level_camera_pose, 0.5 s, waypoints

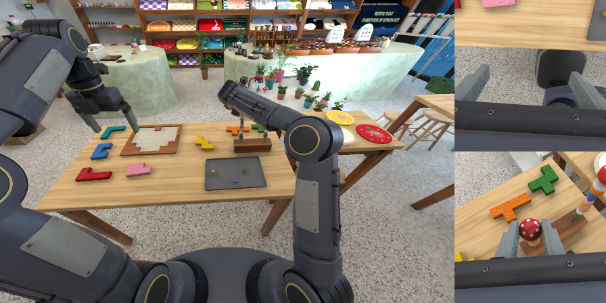R 75 398 645, 29 71 64, 91 0 -41, 30. L -345 293 377, 0 100 0, 100 0 1, 110. Camera 670, 0 73 69, 100 0 0
R519600411529571564591500459030 L414573344500600500600500501110

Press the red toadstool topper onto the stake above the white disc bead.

R518599409529571564591500459046
